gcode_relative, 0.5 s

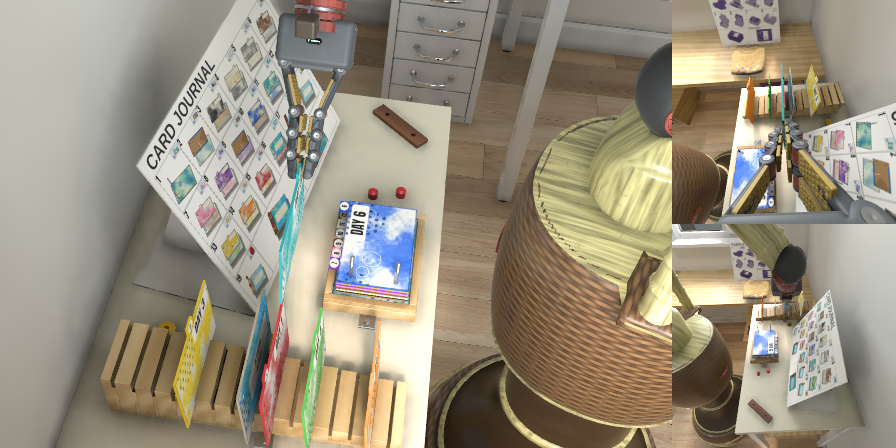R 436 254 1058, -20 62 -76, 96 29 -1, 2. Camera 99 953 1876, 24 -59 -77, -90 -43 5

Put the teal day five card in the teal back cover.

G91 G1 X-42.9 Y-102.3 Z-43.4 A0.1 B-0.7 C0.1 S0.0
